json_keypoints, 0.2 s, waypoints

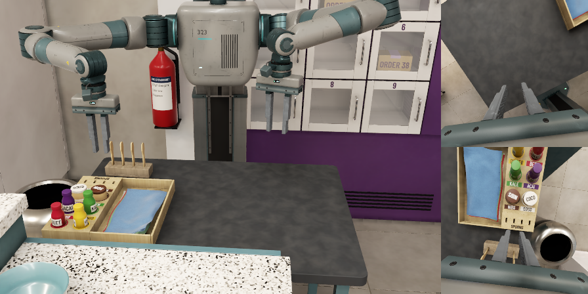R 563 -348 146, 1 0 -100, -10 -99 0, 23. L 529 185 199, 1 -1 -100, -43 -91 0, 38. Base. Camera 1843 41 731, -91 -2 -41, -2 100 -1
{"right": {"points": [561.5, -347.7, 266.5, 564.8, -326.3, 146.5, 560.3, -369.4, 146.5]}, "left": {"points": [527.6, 185.8, 318.9, 516.1, 158.6, 198.9, 540.9, 211.5, 198.8]}, "base": [0.0, 0.0, 0.000]}

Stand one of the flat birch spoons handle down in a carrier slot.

{"right": {"points": [475.3, -350.0, 268.5, 476.9, -331.1, 148.4, 474.1, -369.9, 148.6]}, "left": {"points": [528.9, 186.9, 318.8, 517.0, 159.2, 199.0, 541.3, 212.3, 198.5]}, "base": [0.4, 0.0, 0.000]}
